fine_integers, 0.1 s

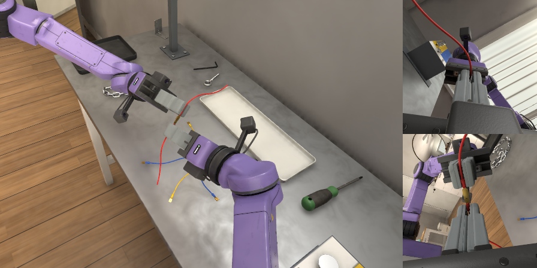R 487 -14 1000, -17 97 -18, 63 -4 -78, 4. L 523 17 1028, 16 -97 19, -63 5 78, 4. Camera 285 -375 1431, 42 55 -72, 83 -56 5
48664,-1427,100035,-16177,-7081,-3551,404,52314,1729,102759,13705,-3482,6832,405

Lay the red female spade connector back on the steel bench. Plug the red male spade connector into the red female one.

49420,-1150,100625,-16183,-7064,-3583,0,52256,1681,102728,13706,-3493,6815,0
